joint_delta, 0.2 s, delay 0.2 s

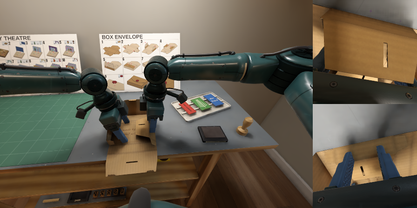R joints 101 23 -97 100 101 -80 -14, 427 -25 35, 0 9 -100, -100 0 0, 40. L joints 109 35 -112 107 108 -62 -24, 430 74 15, 0 -25 -97, 100 0 0, 80. Torso joints 252. Base. Head -6 38. Camera 114 -9 373, 78 -8 -62, -10 -99 0

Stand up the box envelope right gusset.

R483481492488485523507500 L492498492502487511502501 B500500500
